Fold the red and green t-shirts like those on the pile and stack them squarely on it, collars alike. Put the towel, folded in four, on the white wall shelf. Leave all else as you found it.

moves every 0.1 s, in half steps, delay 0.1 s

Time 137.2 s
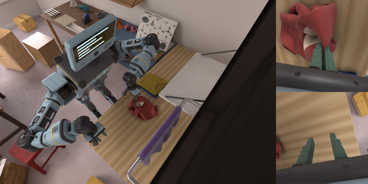C554 R437730332524597504428520433036e350695315 L484745411515598489442518580004e517667478

L479530515e537630503
L487524513e530660507
L494518511e514632509
L494518511e503582506
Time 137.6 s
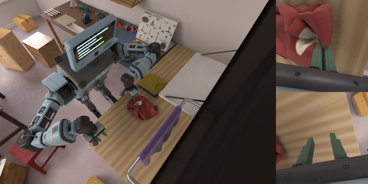C554 R437730332524597504428520433036e350695315 L480751414514598490443517581004e522690479

L489522514e499566507
L481530518e494584508
L480538522501500501500e489588508
L479538524e486578508
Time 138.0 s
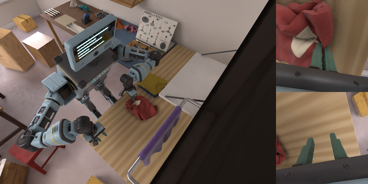C554 R437730332524597504428520433036e350695315 L478756418514598489443517581004e522709480

L481528518e487556507
L491514508
hold
hold
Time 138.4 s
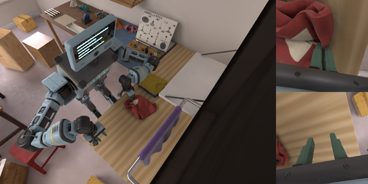C554 R437730332524597504428520433036e350695315 L474762421514598490443517581004e519720482

hold
hold
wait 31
L500502500501508499516
L499504501501516499540
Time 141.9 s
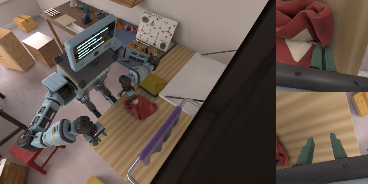C554 R437730332524597504428520433036e350695315 L474762421514599490444516581004e519720482

L494504506501512499536
L491500511
L491494511
L494484508501502501500
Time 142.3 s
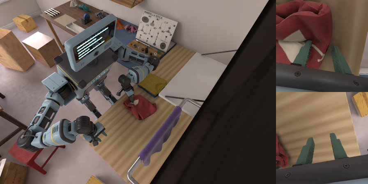C554 R437730332524597504428520433036e350695315 L473762423514598490450516585045e519720482

L497462503503512500500
L499440499501522499500e510446487
L501426499506528500500e517414492
L504426501508528503500e514402497
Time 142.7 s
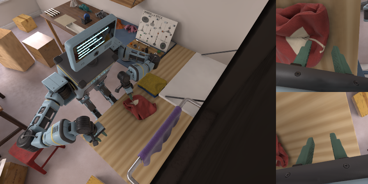C554 R437730332524597504428520433036e350695315 L472753423513599490460515590045e521715481

L503452500506518503500e508436503
Le503478503
hold
L500502500
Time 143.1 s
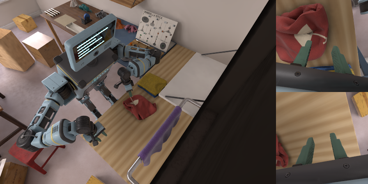C554 R437730332524597504428520433036e350695315 L473744424511599492470511595045e523701481

R500500500500500500504 L500500500500502500495
R500502506500498500500 L501496501501514499500
R498502510500494500500 L503494503503528500500
R498504513499494501500 L503494503504534499500
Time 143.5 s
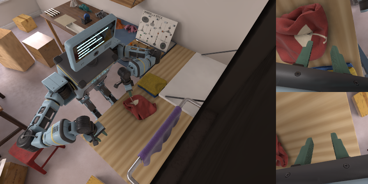C554 R437730332524597504429520432040e350695315 L473744424511599492477510597040e523701481

R497504514499494501500 L503494503503536497500
R497504514500494500500 L503492503503536497500
R498504513500494500500 L503492503504534499500
R498504513499494501500 L501494501504534499500
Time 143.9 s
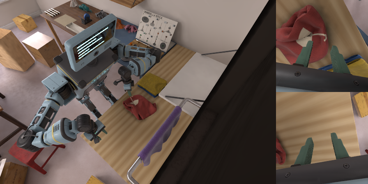C554 R436731335523597505432520429040e350696315 L474743424510599492504508600040e523700482

R500504514499492501500 L501494501503536500500
R500502514500492500500 L503492503503536500500
R500502514501494501500 L503492503503534497500
R498504513501494501500 L501494501503534497500
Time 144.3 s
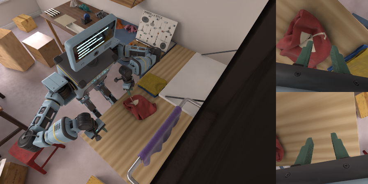C554 R436731338523597505436519425040e351696315 L474741425508599492530505595040e523700484

R498504513499494501500 L501494501504534499500
R500504514499494501500 L503494503504534499500
R500504514500494500500 L503494503503536497500e501490504
R500504514500494500500 L503494503503536497500
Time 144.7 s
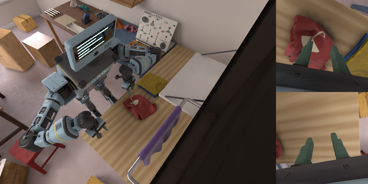C554 R436732341521598506439518423040e352696315 L475740425508599492554502584040e523699484

R498502513499494501500 L500494503504534499500
R500502514499494501500 L501494501503534500500
R500504514500494500500 L503494503503536500500
R500504514500494500500 L503494503504534499500
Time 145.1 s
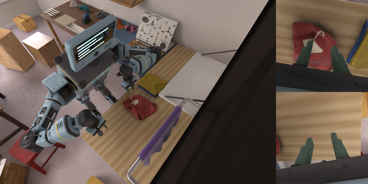C554 R436733344520598506443517420040e354697315 L475738426507600493574500567040e524698485

R500502514500494500500 L501494501504534499500
R498504516499494501500 L501496501503536497500
R498504516500492503500 L503496503503536497500
R500502514501492501500 L501494501504534499500
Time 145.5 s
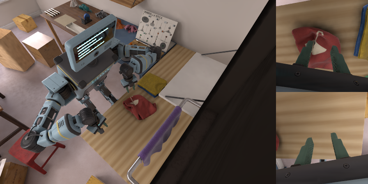C554 R436734347520598507447516417040e355697314 L475737426506600494589497545040e524698485

R500502514500494500500 L501494501504534499500e501488504
R500504514500494500500 L501496501503534500500e501478510
R500504514499494501500 L500496503503534500500e501474510
R501502516499494501500 L500496503503536497500
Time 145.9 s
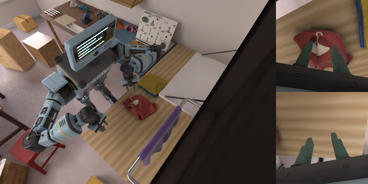C554 R435734350519598508451516414040e356697314 L476736427505600495598496521040e524695486

R501500516500494500500 L501494501503536497500
R500502514500494500500 L501496501504534499500
R498502513500494500500 L501496501504532499500
R500502508 L501498501501520499500
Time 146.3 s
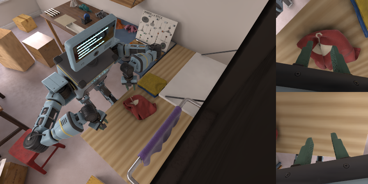C554 R435735354518598508455516412040e358697314 L476735427506600496600494494040e524693486

hold
hold
hold
R500500506500498500500 L500498500501516501500
R501502513499494501500 L501496501501530501500
